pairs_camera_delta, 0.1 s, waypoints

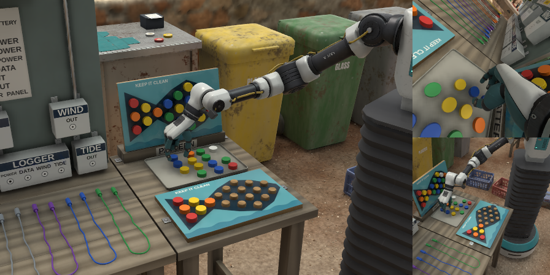R -97 61 1721, -1 90 44, -89 19 -42, 28, tips 15 17 125, 15 76 125, 6 43 74, -10 40 66, -21 39 60. Base. Camera 850, 1 -90 -44

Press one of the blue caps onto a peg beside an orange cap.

position x=+0 y=+1 z=+1 rotation rx=+0.2 ry=+0.0 rz=+0.1 grip=-1 thumb thumb_x=+0 thumb_y=+1 thumb_z=+0 index index_x=+0 index_y=+0 index_z=+0 middle middle_x=+1 middle_y=+0 middle_z=+0 ring ring_x=+0 ring_y=+1 ring_z=-1 little little_x=+0 little_y=+0 little_z=+0 | base forward=+0 left=+0 turn_left=+0.0
